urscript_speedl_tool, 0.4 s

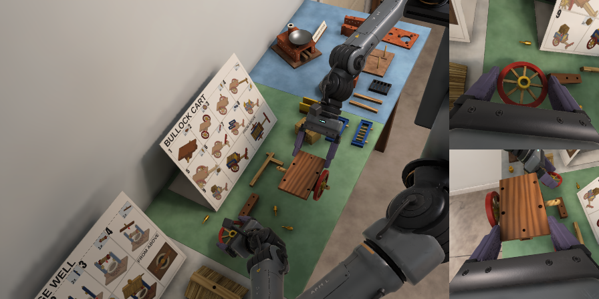R 123 1045 754, -39 65 -66, -87 -1 50, 84. L -116 1176 600, -49 69 53, 65 -12 75, 89. Base. Camera 1234, -9 79 61, 99 12 0

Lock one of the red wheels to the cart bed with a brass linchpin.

speedl(in_tool([0.001, 0.001, 0.001, 0.00, 0.00, 0.00]), a=5) # right
rq_move(56) # right
speedl(in_tool([0.059, 0.086, -0.014, -0.42, -0.54, -0.13]), a=5) # left
rq_move(42) # left
set_base([0.000, 0.000, 0.000])
